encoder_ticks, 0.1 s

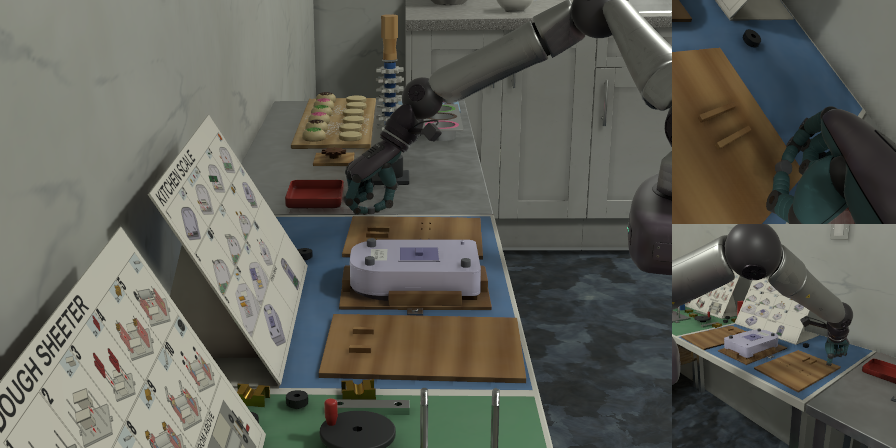R joints 54 67 55 80 -26 33 -51, 636 -115 20, 0 0 -100, 77 64 0, 3, tips 18 33 106, 18 59 108, 6 43 66, -10 40 59, -21 40 53. Torso joints 638. Base. Camera 60 1636 641, 33 -89 -33, -94 -34 -2
2657,2813,2670,2959,1750,2426,1467,3,18,33,106,18,59,108,6,43,66,-10,40,59,-21,40,53,638,0,0,2048

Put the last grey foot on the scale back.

2681,2736,2690,3031,1769,2417,1511,0,18,35,105,19,55,106,6,43,65,-10,41,58,-21,41,53,638,0,0,2048
